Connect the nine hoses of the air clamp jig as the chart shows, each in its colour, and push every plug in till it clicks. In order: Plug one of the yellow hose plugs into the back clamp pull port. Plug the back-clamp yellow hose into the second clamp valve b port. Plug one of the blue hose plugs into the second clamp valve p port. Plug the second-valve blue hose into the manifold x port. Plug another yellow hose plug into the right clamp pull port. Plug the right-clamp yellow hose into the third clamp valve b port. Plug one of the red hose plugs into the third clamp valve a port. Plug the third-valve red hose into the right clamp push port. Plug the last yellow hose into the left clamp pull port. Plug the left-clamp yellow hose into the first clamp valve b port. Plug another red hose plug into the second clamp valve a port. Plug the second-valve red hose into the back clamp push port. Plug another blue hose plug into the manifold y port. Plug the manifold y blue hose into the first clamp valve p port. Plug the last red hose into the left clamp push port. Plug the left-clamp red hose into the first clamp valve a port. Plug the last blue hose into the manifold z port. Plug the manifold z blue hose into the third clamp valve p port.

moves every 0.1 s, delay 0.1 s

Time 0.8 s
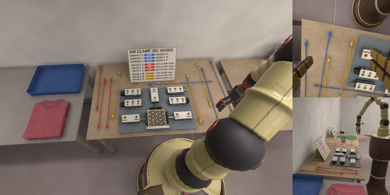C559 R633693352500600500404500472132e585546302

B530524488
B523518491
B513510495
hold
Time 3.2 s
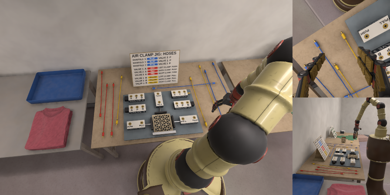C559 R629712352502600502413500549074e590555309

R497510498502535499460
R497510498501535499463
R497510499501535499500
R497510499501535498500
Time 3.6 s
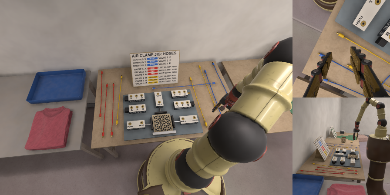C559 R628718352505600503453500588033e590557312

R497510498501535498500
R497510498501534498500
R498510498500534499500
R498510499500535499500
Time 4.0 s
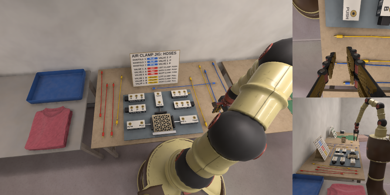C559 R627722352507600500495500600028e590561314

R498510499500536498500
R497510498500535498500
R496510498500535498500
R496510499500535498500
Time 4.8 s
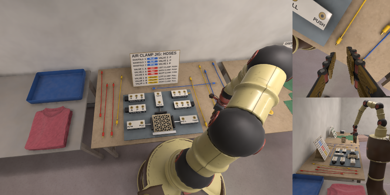C559 R626732352506599490582500557028e591571320

R496512498499532499500
R497512499499528499500
R497513499499522499500
R497518498500515500500
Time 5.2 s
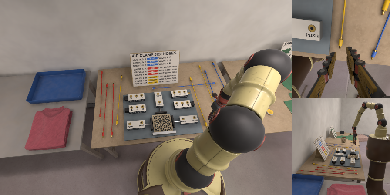C559 R625738351502599486598500519028e593577323

R497523499500509500500
R498523498
R499519499
R499510499
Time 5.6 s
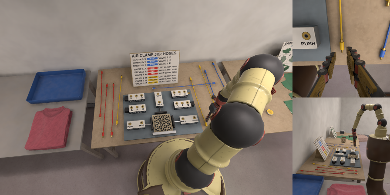C559 R624749351501599486599501511028e595585326

R499502499501500499500
hold
hold
hold
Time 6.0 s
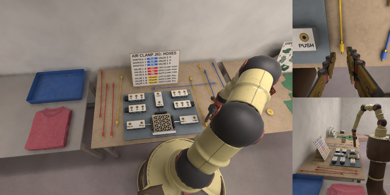C559 R624749351502599486599500511028e596585326

hold
R500498499
R499497498
R499497498
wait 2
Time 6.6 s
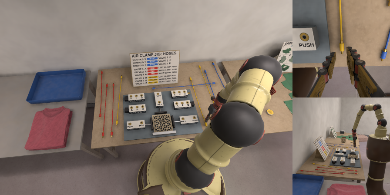C559 R624749351502599486599500511028e595585326

R500510500
R501523501500501500500
R501533501
R501533502501501500500
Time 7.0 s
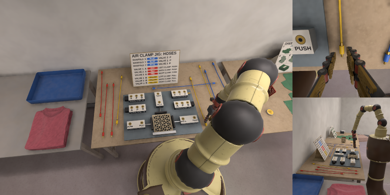C559 R624757352501599486599500510028e598593329

R500527500501501500500
R499517498
R499507498
hold
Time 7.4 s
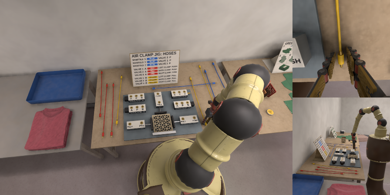C559 R625765352501599487600500509028e600600331

hold
R499501500
R499500501
hold
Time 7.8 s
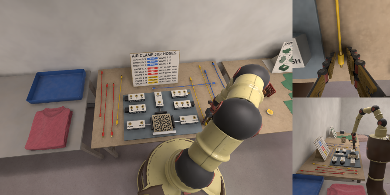C559 R625765353501599487600500509028e599600331

hold
hold
R499500501500500500472
hold
hold
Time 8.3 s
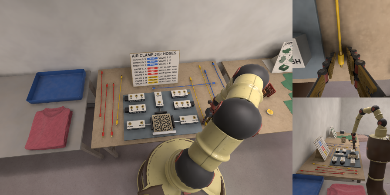C559 R625765353502599486600500509028e599600332

R499500500
hold
hold
hold
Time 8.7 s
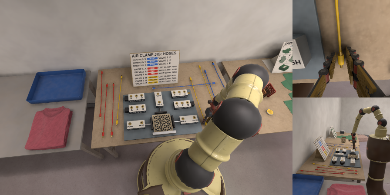C559 R625765353502599486600500509018e599600331

hold
hold
hold
R499491498
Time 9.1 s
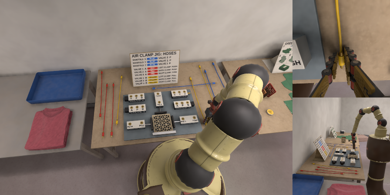C559 R624766353502599486600500509015e599600331

R499477498
R498458500500497500500
R494441500500491500500
R489435501500483500500
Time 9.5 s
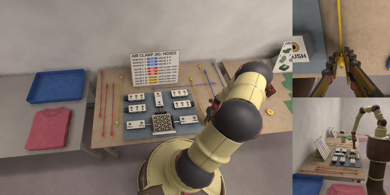C559 R623754352502599487599500512015e595587327

R483440502499474501500
R479452504498468501500
R476463509499466501500
R474475514499465501500
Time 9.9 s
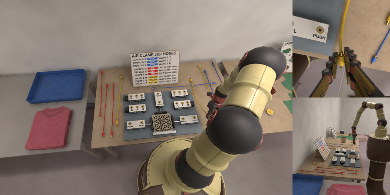C559 R617732355507599488587499549015e584569322

R473485519500465501500
R474492523500465501500
R474496525501466502500
R475499527502466504500
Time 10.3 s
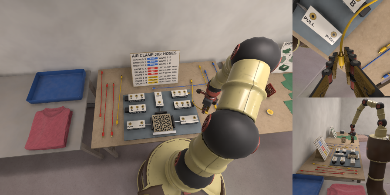C559 R605726365512599493548500588015e576566325

R476502527503466506500
R477503526502466508500
R477503527501466509500
R477504527500467510500
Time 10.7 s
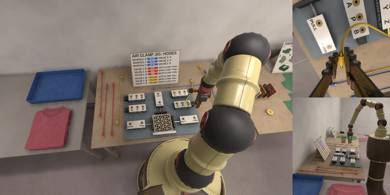C559 R597728375505600499506501600015e574567330

R478505527500467511500
R478506527498467511500
R479506527497467511500
R478507526496467510500
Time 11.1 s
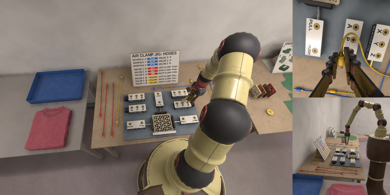C559 R588731387492600495459501591015e573574339

R479507526495467509500
R478506526494467508500
R478506525493468507500
R477505524492468506500
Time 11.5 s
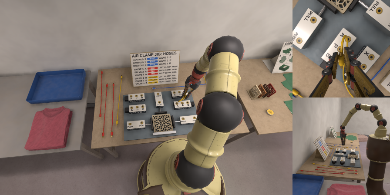C559 R579734398485597481421500562015e570586349

R476505523491467505500
R475504522491467503500
R474503520491467502500
R472500517491467501500
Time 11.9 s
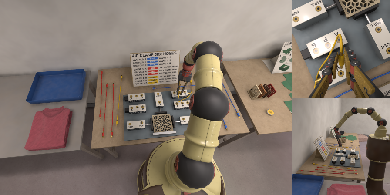C559 R569736408493592462402500519015e560601360

R469498513490467500500
R468494504490467498500
R470490495491467497500
R473485485491467496500
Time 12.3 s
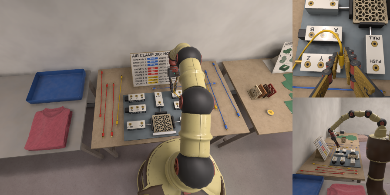C559 R557736412515585450404500471015e544609364

R478482477491468494500
R480481470491469493500
R480482466491470492500
R479488465492474492500
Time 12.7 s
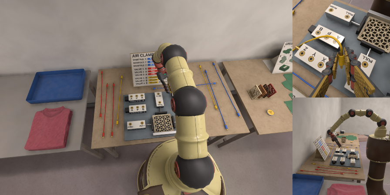C559 R549729403544577454427500431015e527600359

R478498465494479493500
R481511471496486495500
R485526481498492497500
R491531491499496499500
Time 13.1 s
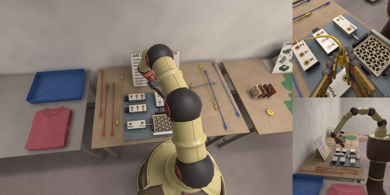C559 R540730391563569463449500414015e515601356

R497527497
R500516500
hold
R501500498
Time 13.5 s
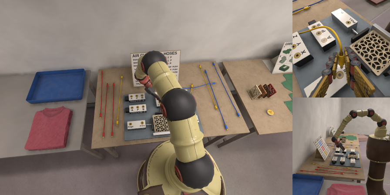C559 R538741389564568464451500413015e513607356

hold
hold
hold
hold
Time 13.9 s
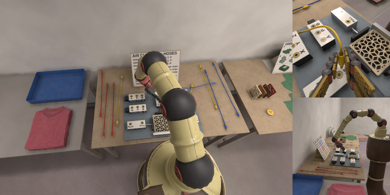C559 R538741390564568464451500413015e513607356

R502498500
hold
R502498499
hold
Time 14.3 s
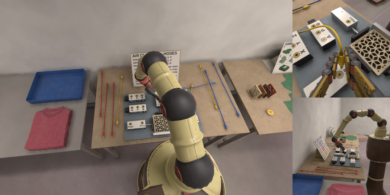C559 R538741390564568464451500413015e513607356

hold
R498507504
R495516508
R496518507
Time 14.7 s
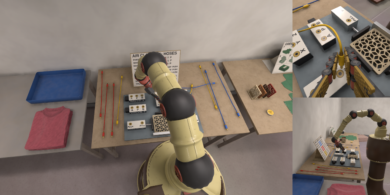C559 R537744392564568464451500413015e512611358

R498514504
R500506500
R501502498
hold
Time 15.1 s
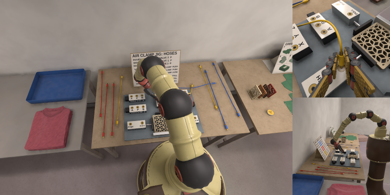C559 R536748392564569465451500413015e512615358

hold
R501501499
R498502500
R495501502
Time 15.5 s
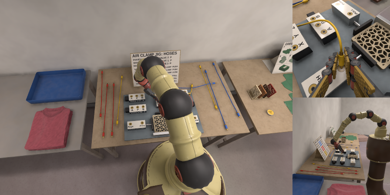C559 R536748393564568464451500413015e512616359

R492500504500500500500
R490499505
R489501506
R490504505
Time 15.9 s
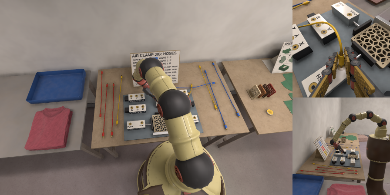C559 R532748395565567464451500413015e510619359

R494506502
R499507499
R501507497
R502508496
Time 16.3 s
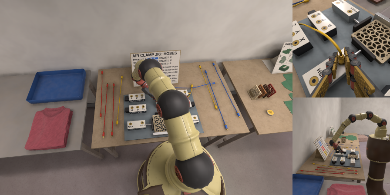C559 R532750395564568464451501413015e509620359

R503506496
hold
R503506496
hold
hold
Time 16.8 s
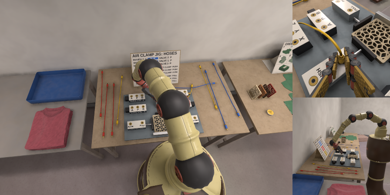C559 R532750396564568464451501413015e510620360

R502501498
R501497499
R501496500
hold
hold
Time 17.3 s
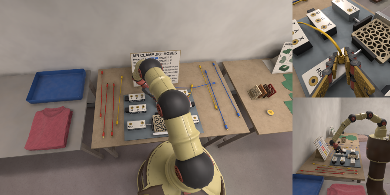C559 R533750395564568464451500413015e510619358

hold
hold
R500495500
hold
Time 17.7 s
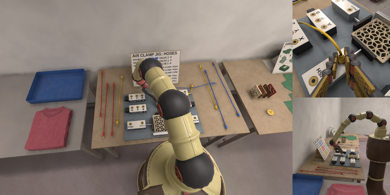C559 R533750394564568464451500413015e510619358

hold
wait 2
R501498499
hold
hold
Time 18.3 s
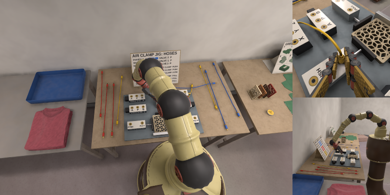C559 R533750395564568464451500413015e510619358

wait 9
R501498499500500500514
R501498499500500500513
hold
hold
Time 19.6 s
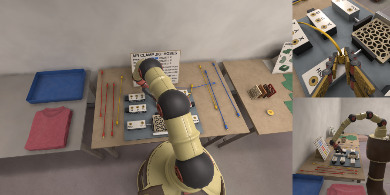C559 R532750395564568464451500413016e510619358

hold
hold
R501498500
R494488504
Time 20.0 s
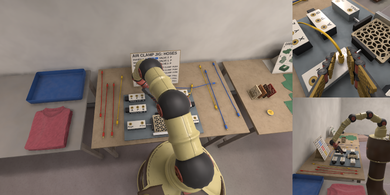C559 R532750395564568464451500413028e510619359

R486477508
R479469512
R478469511
R483475510
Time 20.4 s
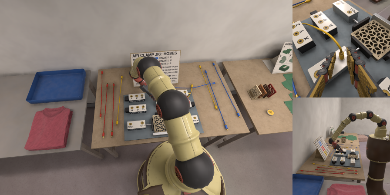C559 R526741399564568464451500413028e507614357

R492484508
R509493511500502501500
R525497517502505503500
R540499523505512507500
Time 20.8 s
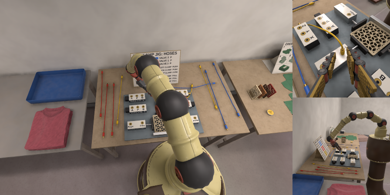C559 R527735405562570463448500414028e511613359

R548498528508519511500
R551497531512523514500
R550497531514525514500
R548497529516526513500
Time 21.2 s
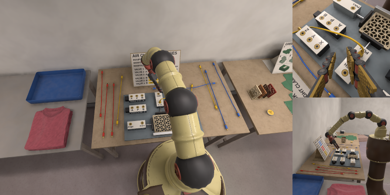C559 R546735417536584460425500434028e531610364

R548497528516527512500
R549497527518526510500
R550498526519526508500
R550499524519526506500
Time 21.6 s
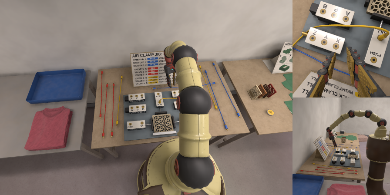C559 R566735429509596473405500468028e553605363

R551498523520527504500
R552499520520527502500
R554500517520526500500
R556504514518522499500
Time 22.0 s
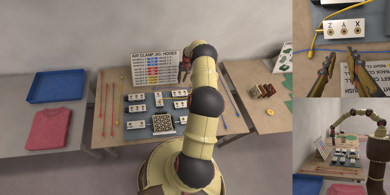C559 R585736437500600496400500501028e569600358

R556508511515518498500
R548514508509511498500
R535520506504505498500
R519522503
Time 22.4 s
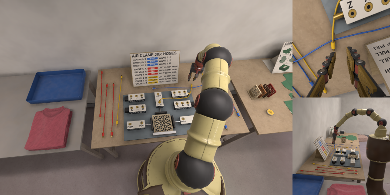C559 R607740443502599513403499523028e579606357

R506519500501500499500
R499510499
hold
hold
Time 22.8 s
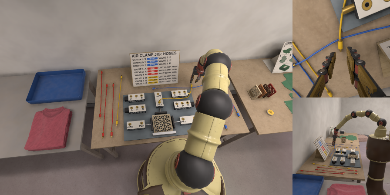C559 R611747443503599514403500524028e580611357

hold
hold
hold
R498498498
